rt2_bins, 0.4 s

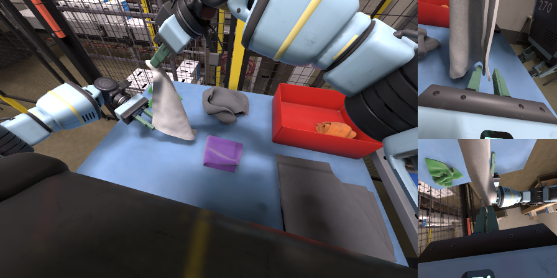R 501 233 333, -1 75 -67, -100 -1 0, 3. L 469 298 114, -24 -90 -36, -97 26 -1, 25. Base. Head 14 54. Camera 184 18 502, 56 14 -81, 25 -97 0

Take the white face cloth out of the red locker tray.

0 128 128 128 128 128 128 253 128 128 128 130 128 128 214 128 128 128 128 128
